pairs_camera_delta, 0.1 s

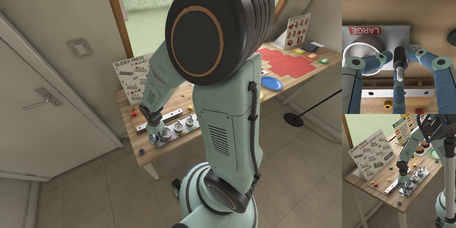R -80 126 659, 0 60 80, -100 -3 2, 26, tips 0 -20 147, 19 10 147, -18 10 146. Base. Head -30 55. Camera 670, 0 -58 -82

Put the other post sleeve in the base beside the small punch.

position x=+0 y=+0 z=+0 grip=+4 thumb thumb_x=+0 thumb_y=-3 thumb_z=+0 index index_x=+1 index_y=+1 index_z=+0 middle middle_x=-1 middle_y=+1 middle_z=+0 | base forward=+0 left=+0 turn_left=+0.0
